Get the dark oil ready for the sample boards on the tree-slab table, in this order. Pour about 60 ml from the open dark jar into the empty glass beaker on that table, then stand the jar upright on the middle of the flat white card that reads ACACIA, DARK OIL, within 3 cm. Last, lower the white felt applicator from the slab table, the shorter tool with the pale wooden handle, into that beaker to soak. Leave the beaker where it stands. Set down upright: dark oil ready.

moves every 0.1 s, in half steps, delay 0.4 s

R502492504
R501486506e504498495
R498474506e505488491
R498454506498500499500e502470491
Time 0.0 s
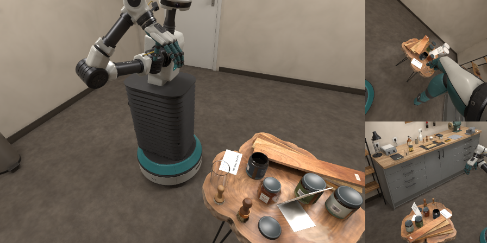C539 R480577440500600500591500458096t515488623i521606624m504606625r487607622l472604602e403587438

R499440507e466424532
R501428508e437384570
R501432508e456400550
R505438507e486430514
R509446502e500452490
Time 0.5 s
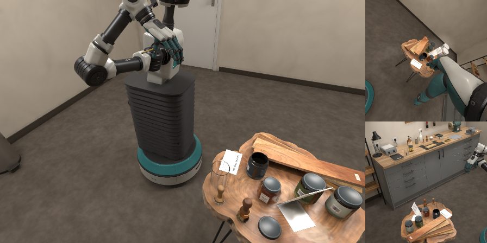C539 R479574440501600500591499458096t515488623i521606624m504606625r487607622l472604602e403584437

R508450499e499450492
R507456501e515474469
R507470504e555524424
R509486502500500500500e553534432
Re531522466
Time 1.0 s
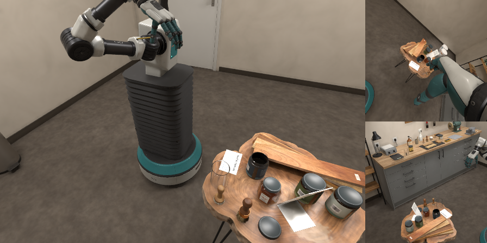C539 R479558440501600500591499458096t515488623i521606624m504606625r487607622l472604602e393561448

R504498501500500503500e503502497
hold
hold
R521486494502502494500t500504501i500496501m500495500r500495500l500497502
R542482480507502485500
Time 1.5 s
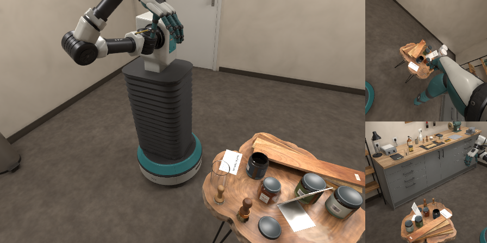C539 R480555440501600500591499458096t515488623i521606624m504606625r487607622l472604602e400561438

R566476467511504478500t500504501i500496501m500495500r500496500l500497502e541518466
R581476458513504472500t500506501i500497501m500500501e544518466
R578480456513506475500t500501500i500499500m500499500r500499500e531510479
R567484462512506476500e557540459
R561484464511506478500e579560448
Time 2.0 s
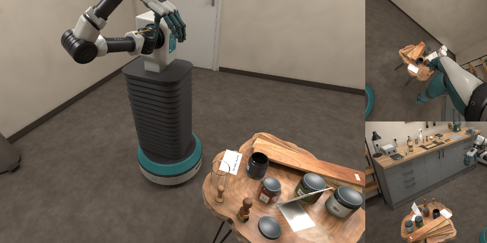C539 R482553438504600502590497457096t515491624i521602625m504602625r488602622l472602604e400560438

R567488460513506477500e579558454
R583492444516510474500e565546468
R596502431521512471500e562548476
R599512424523516469500
R600526419525518469500
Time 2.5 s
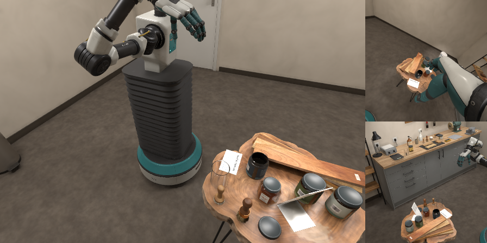C539 R501550428526596513586483453092t515493624i521600625m504600625r488601622l472601604e413568429

R596538418526520472500
R590550419525522476500
R583562421523524478500
R577574426522524482500
R567586431521524484500
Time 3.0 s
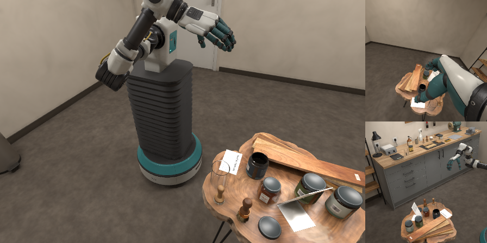C539 R522553413547585525577475441092t515493624i521600625m504600625r488601622l472601604e430581423

R561594439520524485500
R554604444517524488500
R548608451518522491500
R544614459517522496500
R538618467515522497500
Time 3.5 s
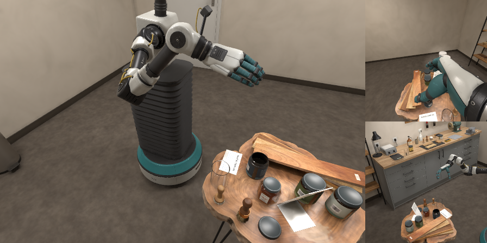C539 R544571392566568531559479422092t515493624i521600625m504600625r488601622l472601604e444599423

R533622476513520497500
R527626483511520499500
R522626489512518502500
R518624497512516502500
R513612503509514502500
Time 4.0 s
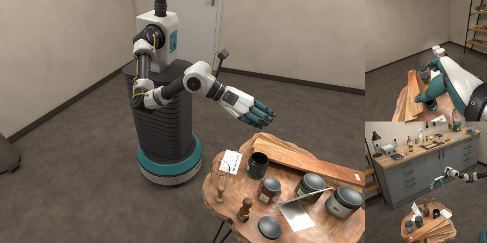C539 R555596382574561528544487411092t515493624i521600625m504600625r488601622l472601604e452616430

R509596508507512504500
R505574509505510504500
R504554508503508503500
R502532507
R501514506
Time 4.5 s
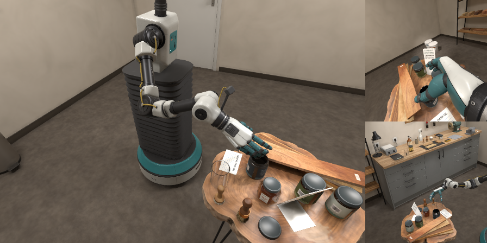C539 R560626379578559523531497405092t515493624i521600625m504600625r488601622l472601604e456630440

hold
R499498502
hold
hold
hold
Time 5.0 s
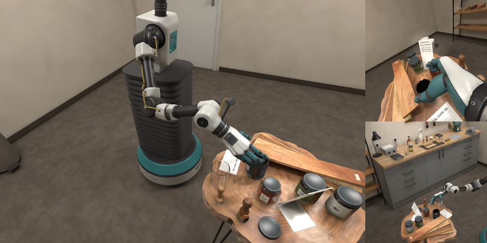C539 R561639380578559521526500403092t515493624i521600625m504600625r488601622l472601604e458636445

hold
R499494504
R498492506
R498492506
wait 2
R503506503
R509518502
R515532504503500500500
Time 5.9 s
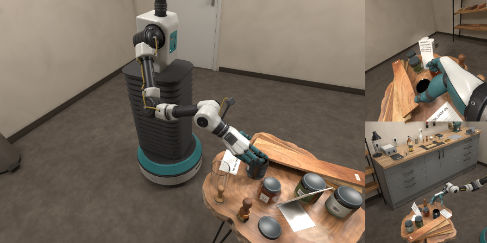C539 R561639380578559521526500403092t515493624i521600625m504600625r488601622l472601604e458636445

R519542505
R522552505
R522558505
R521558507
R516552508
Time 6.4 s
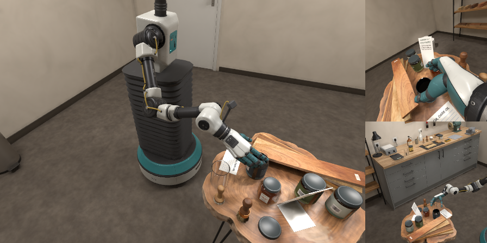C539 R563642380578559521526500404092t515493624i521600625m504600625r488601622l472601604e460637446

R512540507
R508530506
R505518504
R502508504
hold
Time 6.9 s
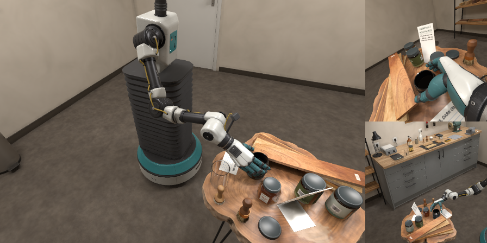C539 R568657381578559522526501404092t515493624i521600625m504600625r488601622l472601604e466640451

R500496503
hold
hold
hold
Rt500506500i500495500m500495500r500495500l500496502
hold
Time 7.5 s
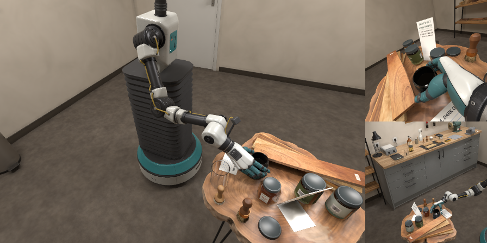C539 R569661382578559522526501403092t515493624i521600625m504600625r488601622l472601604e468641453

Rt500505500i500495500m500495500r500495500
Rt500505500i500495500m500495500r500495500l501496502
Rt500506500i500495500m500495500r500495500
Rt500506500i500495500m500495500r500495500l500496501
Rt500505500i500495500m500499500r500495500l500497501
Rt500506500i500497500m500499500r500495500l500495502
Rt500518500i500492501m500495500r500498500
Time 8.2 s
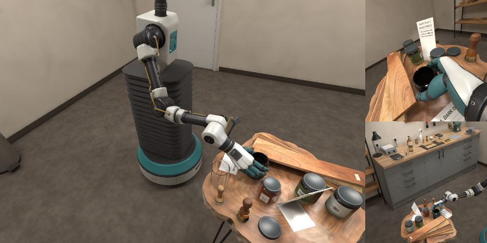C539 R569661382578559522526501403077t515501624i521592625m504593625r488593622l472595607e468641453

Rt501530497i500485500m500491499r500496500
R496490502499502502500t501533496i500483500m500490499
R492480501496504502500t502533495i499482499m500489499r500495500l500498500
R486462499493506505500
R478442498491508508500
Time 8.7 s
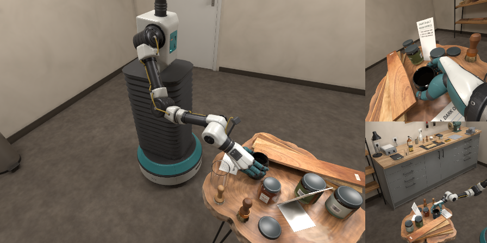C539 R569661382578559522526501403071t515505624i521590625m504592625r488589622l473589609e468641453

R470426496488510511500
R464412493486512514500
R461402491483516517500
R458396491482518519500
R451402490480518517500
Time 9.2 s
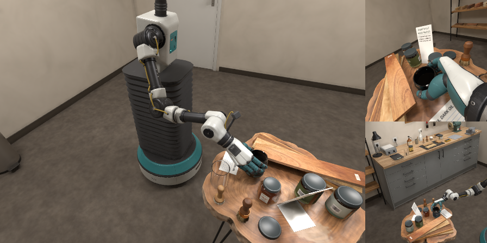C539 R566655381576563515522498402069t515507624i520590626m504591625r487589622l473586609e466641453

R439414486479518519500
R423434480481518520500
R411456476481518520500
R405478474481518520500t500532495r501495500
R404490472481518520500
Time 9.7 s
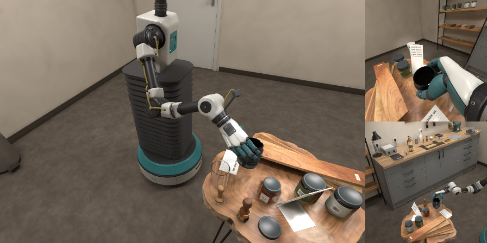C539 R557636378568573498511487401069t516507624i520590625m504591625r487589622l473586609e463639449

R405498474481518520500
R407508475481518520500
R421526479481518520500
R446546487482518519500
R471556494483516517500
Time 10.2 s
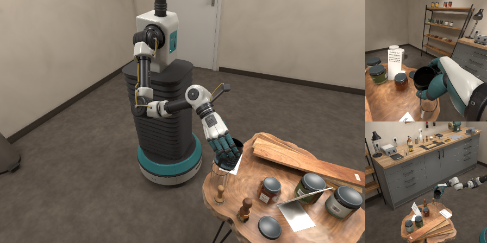C539 R534628370552581474498471404069t515507624i520590625m504591625r487589622l473586609e448634442

R492554501487512513500
R499536504491506508500
R499520504496504505500
R497506503497502503500
hold
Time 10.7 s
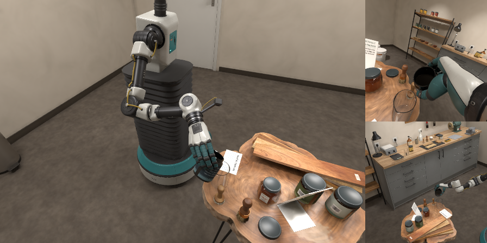C539 R519638364535583456490456411069t515507624i520589625m504591625r487589622l473586609e436634443

hold
hold
hold
hold
hold
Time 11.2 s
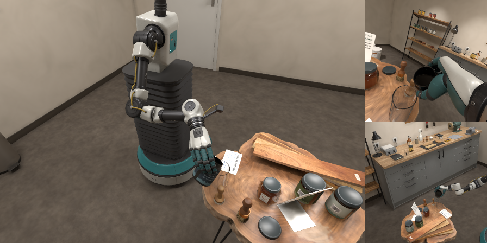C539 R519643364531582452489453412069t515507624i520589625m504591625r487589622l473586609e439639448

hold
Rt499532495i500482499
hold
hold
hold
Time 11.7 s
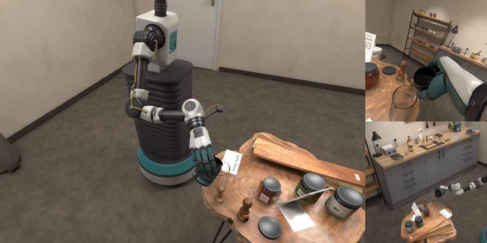C539 R519643364531582452489453412069t515507624i520589625m504591625r487589622l473586609e439639448

hold
R499496504494500511500
R499498504488500521500
R502500504484500526500
R502500504484500526500
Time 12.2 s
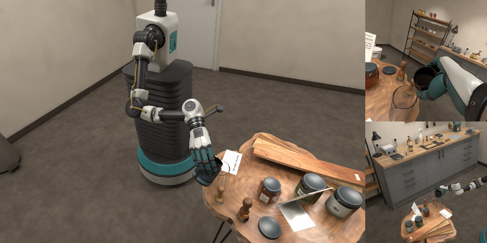C539 R519643364531582452489453412069t514506624i521589625m504591625r487589622l473586609e439639448

R503500505485500524500
R503500505485500524500
R505498507488500521500
R503496505489500520500
R503494505490500515500
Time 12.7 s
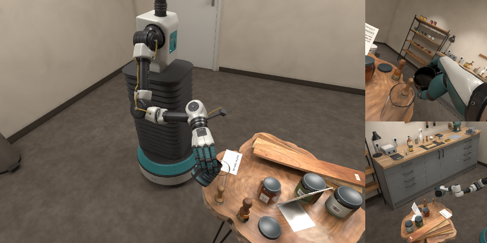C539 R519644364518581444498444417069t514506624i521589625m504591625r487589622l473586609e444642451

R502494504491500514500
R502496504494500511500
hold
R499494504497500503500
R499492504t501533495
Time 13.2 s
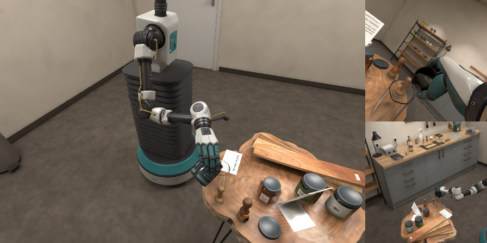C539 R519644365505577437507437423069t514506624i521589625m504591625r487589622l473586609e449645455

R499494504497500503500
hold
hold
hold
hold
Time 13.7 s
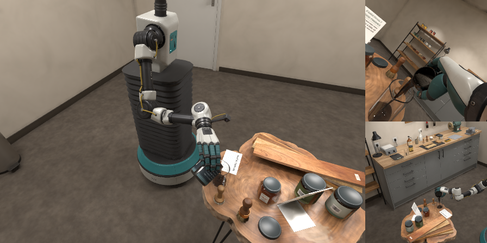C539 R520644365502576435510435424069t515506624i521589625m504591625r487589622l473586609e450646456

hold
hold
hold
R500492503497502503500
hold
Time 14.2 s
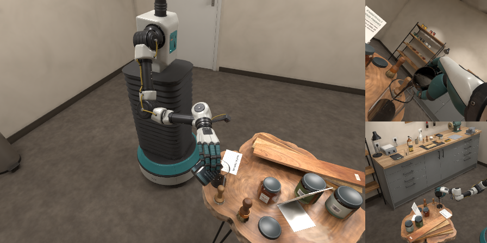C539 R520644365501576435511435425069t515506624i521589625m504591625r487589622l473586609e450646456

R500494503496500505500
hold
hold
hold
hold
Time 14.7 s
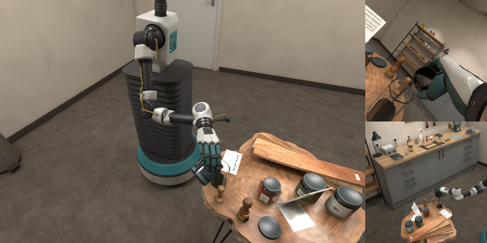C539 R520644365500575434511434425069t515506624i521589625m504591625r487589622l473586609e451646456

hold
R499492504
R499492504500500503500
hold
hold
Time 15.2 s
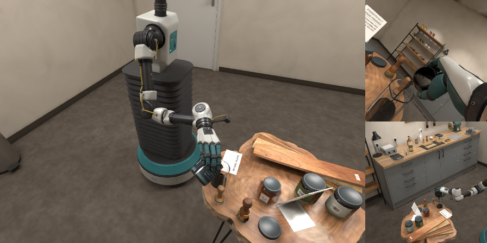C539 R520644365499575433512434426069t515506624i521589625m504591625r487589622l473586609e451646456

hold
hold
R499496504
R499496504498500499500
hold
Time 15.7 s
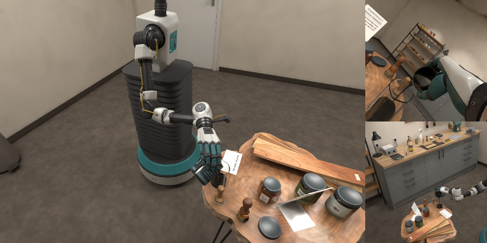C539 R520644365499575434512434426069t515506624i521589625m504591625r487589622l473586609e451646456

hold
hold
hold
hold
R500494503
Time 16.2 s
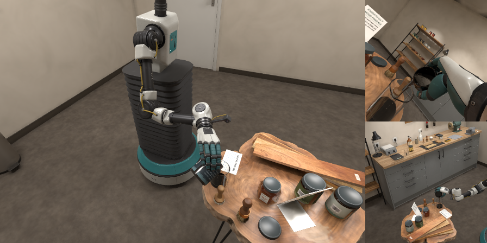C539 R520644365499575433512434426069t515506624i521589625m504591625r487589622l473586609e451646456

hold
hold
hold
hold
R497494503499498502500
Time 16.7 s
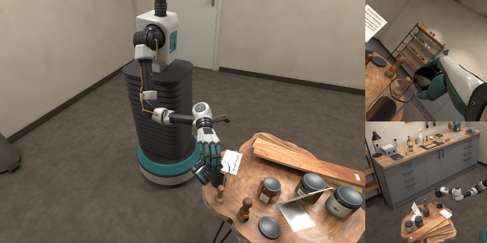C539 R520644365499575433512434426069t515506624i521589625m504591625r487589622l473586609e451646456

hold
R499494502499500504500
R500494503
hold
hold
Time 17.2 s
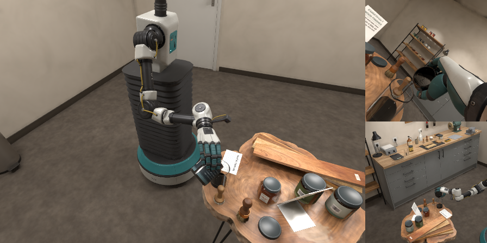C539 R520644365499575433512434426069t515506624i521589625m504591625r487589622l473586609e451646456

hold
hold
hold
R499494504497500500500
R499494504496500502500
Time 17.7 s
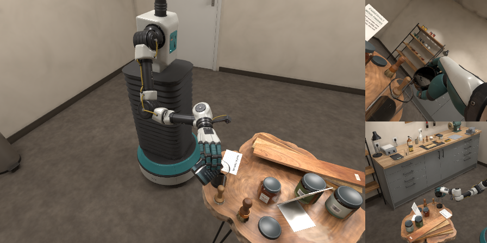C539 R520644365498574433513434426069t515506624i521589625m504591625r487589622l473586609e451646456

hold
R500494503
hold
hold
R497492500505500494500
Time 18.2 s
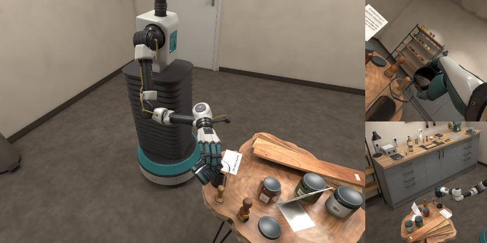C539 R520644365498574432514433427069t515506624i521589625m504591625r487589622l473586609e451646456

R494492501511500483500
R493492499516500474500
R490492500518500468500
R491488498518500466500
R491488498520500467500
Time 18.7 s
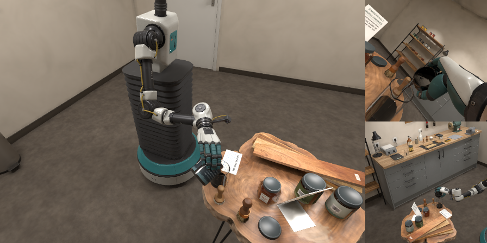C539 R520644365499575434512434426069t515506624i521589625m504591625r487589622l473586609e451646456

R493486499520500467500
R494482501520500467500
R493474499519500464500
R491464498519500464500
R490458500519500464500
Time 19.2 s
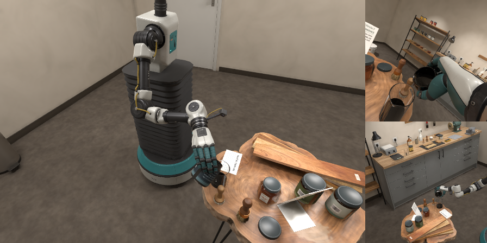C539 R519644364518581445498444417069t515506624i521589625m504591625r487589622l473586609e444642451

R493456502521500465500
R504454514521500465500
R520452529520500467500
R542456553516500474500
R559462570511500480500
